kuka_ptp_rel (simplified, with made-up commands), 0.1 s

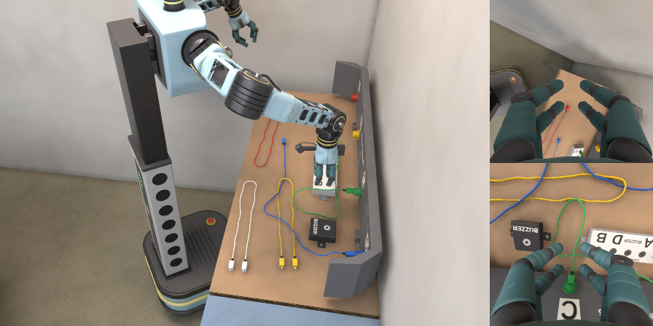R joints 30 104 -61 112 90 -57 -50, 323 -488 133, 1 -1 -100, 46 89 0, 22, tips 19 -19 131, 19 19 131, -19 20 131, -19 -20 131. L joints 16 56 -15 138 -130 101 37, 422 256 249, 41 1 -91, 90 -17 40, 22, tips 19 19 131, 19 -19 131, -19 -19 131, -19 19 131. Torso joints 842. Base. Camera -302 -1285 1062, 31 68 -66, 91 -42 -2

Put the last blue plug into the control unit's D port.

R: PTP_REL {A1 -0.64, A2 -1.76, A3 0.74, A4 3.52, A5 -5.57, A6 -0.28, A7 1.65}
R: GRIP(22.5)
L: GRIP(22.1)
